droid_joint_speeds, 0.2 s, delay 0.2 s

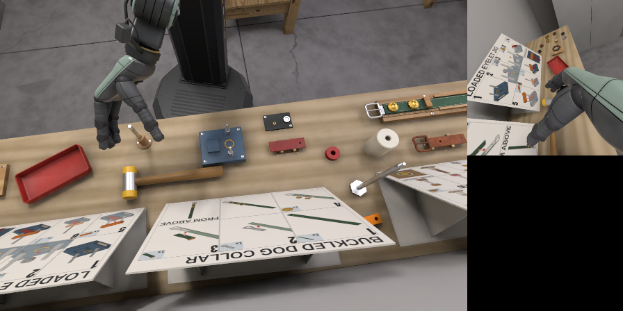R joints -21 2 125 -33 -88 121, 610 82 192, 78 32 -54, 13 -93 -35, 115, tips 19 -13 148, 27 125 149, 5 126 150, -16 126 145. Torso joints 710. Base. Camera 793 344 708, -33 -7 -94, -17 98 -1

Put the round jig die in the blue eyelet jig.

[0.00, 0.00, 0.00, 0.00, 0.00, 0.00, 0.15, 0.000, 0.000, 0.000, -0.025, 0.000, 0.000, 0.005, -0.252, -0.090, 0.000, -0.245, -0.040, 0.000, 0.000, 0.000, 0.00]
